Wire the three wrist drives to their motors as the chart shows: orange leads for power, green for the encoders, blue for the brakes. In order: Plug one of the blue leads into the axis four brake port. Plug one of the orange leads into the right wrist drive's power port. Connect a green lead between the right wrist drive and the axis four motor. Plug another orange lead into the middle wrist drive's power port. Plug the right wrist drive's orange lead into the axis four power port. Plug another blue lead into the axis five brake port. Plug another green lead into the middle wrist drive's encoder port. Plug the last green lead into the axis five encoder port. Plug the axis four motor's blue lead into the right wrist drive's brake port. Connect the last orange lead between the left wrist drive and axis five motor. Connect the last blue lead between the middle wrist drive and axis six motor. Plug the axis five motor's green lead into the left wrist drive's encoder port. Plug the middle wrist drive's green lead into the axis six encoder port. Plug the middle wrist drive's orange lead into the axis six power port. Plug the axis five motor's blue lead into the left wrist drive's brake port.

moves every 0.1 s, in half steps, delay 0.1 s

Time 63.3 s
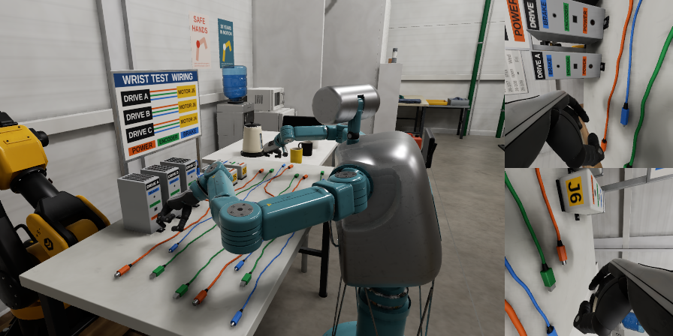C518 R528617665522573565406499533013t517526606i517567608m506543574e613577627 L435616457467571437589500454014t517474606i517433608m506456574e494584406

R512526519505496497500 L486532454500486500500
R508514510 L492518474
L498506491500498500500
hold
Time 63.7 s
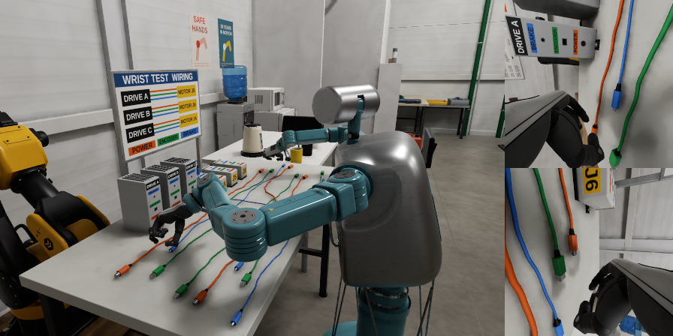C518 R530620668522571567405500532013t517526606i517567608m506543574e614578627 L433621450472571435592500460014t517474606i517433608m506456574e495586404

hold
R500500500 L500500500
B496500500
B488500500
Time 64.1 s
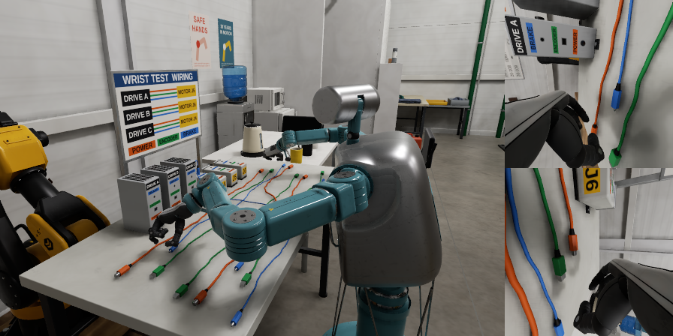C518 R530621668522571567405500532013t517526606i517567608m506543574e615578627 L433621450472571435592500460014t517474606i517433608m506456574e496586404

B476500500
B463501500
B452501499
B444501499
